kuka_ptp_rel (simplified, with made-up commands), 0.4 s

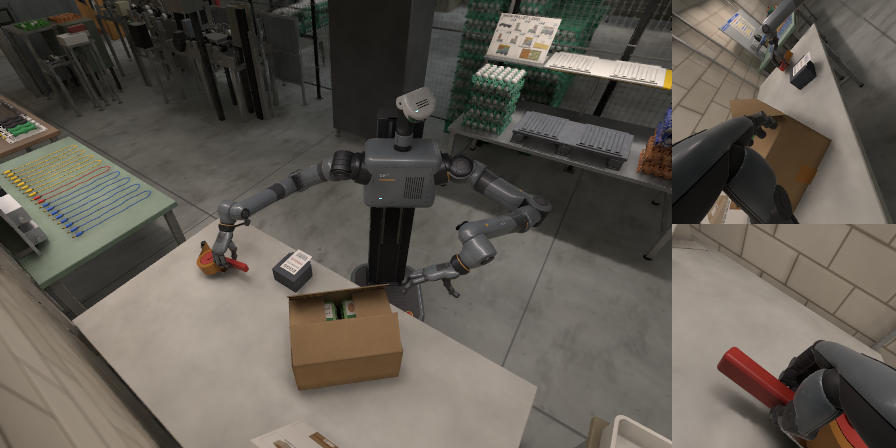R joints -33 45 46 100 68 -64 -2, 307 -686 70, 9 15 -98, 89 -46 1, 16, tips 17 31 123, 25 64 125, 6 64 125, -14 64 121. L joints 51 64 -41 119 99 -60 -45, 531 72 207, 27 -12 -96, 13 99 -8, 96, tips 16 37 106, 32 -130 106, 6 -131 107, -20 -131 104. Torso joints 618. Base. Camera 1221 -155 1154, -73 -7 -68, -6 100 -4

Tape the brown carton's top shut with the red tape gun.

R: PTP_REL {A1 1.49, A2 0.99, A3 6.92, A4 -2.75, A5 9.59, A6 -6.01, A7 3.02}
R: GRIP(1.2)
